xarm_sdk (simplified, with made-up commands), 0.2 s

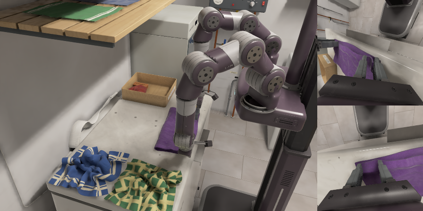R 326 -48 21, -1 0 -100, -7 100 0, 46. L 294 231 28, 2 -65 -76, -3 76 -65, 22. Base. Camera 138 1098 812, 28 -79 -54, -94 -34 2
right.set_servo_cartesian([325.8, -47.7, 20.8, -179.8, -0.5, -175.9])
right.set_gripper_position(412)
left.set_servo_cartesian([294.2, 231.2, 28.2, -139.8, -0.2, -178.2])
left.set_gripper_position(197)
base.move(0.0, 0.0, 0.0)

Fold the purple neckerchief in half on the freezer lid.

right.set_servo_cartesian([325.9, -47.9, 20.3, -179.7, -0.5, -175.9])
left.set_servo_cartesian([293.7, 242.4, 30.3, -139.8, -0.1, -178.2])
base.move(0.0, 0.1, 0.0)
